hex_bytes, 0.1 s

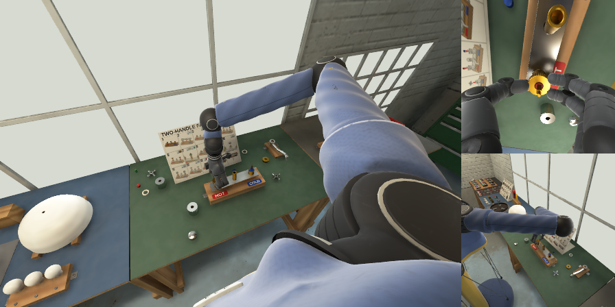R -74 737 532, -1 100 0, 50 1 -86, 31, tips 0 -27 157, 15 25 160, -15 27 161. Base. Camera 839, 0 71 70, 100 0 0

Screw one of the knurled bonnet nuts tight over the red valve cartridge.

7FF7FF7F87FC7FFA4DE55800800800800800800800800800800800800
